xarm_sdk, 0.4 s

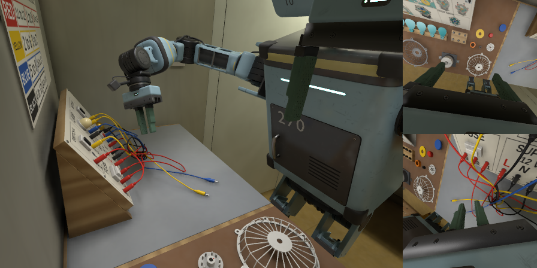R 460 -269 180, -4 45 -89, 59 -71 -38, 22. L 398 220 370, 0 0 -100, 0 -100 0, 110. Base. Camera 621 319 441, -47 -79 -41, -87 48 7
right.set_servo_cartesian([459.6, -268.8, 180.2, -156.9, -13.5, 33.7])
right.set_gripper_position(173)
left.set_servo_cartesian([397.8, 219.9, 369.6, 179.9, 0.0, 0.1])
left.set_gripper_position(850)
base.move(0.0, 0.0, 0.0)

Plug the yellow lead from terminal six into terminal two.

right.set_servo_cartesian([412.8, -216.1, 145.6, -164.7, -21.8, 66.0])
right.set_gripper_position(177)
left.set_servo_cartesian([398.1, 219.8, 369.3, 179.9, 0.0, 0.1])
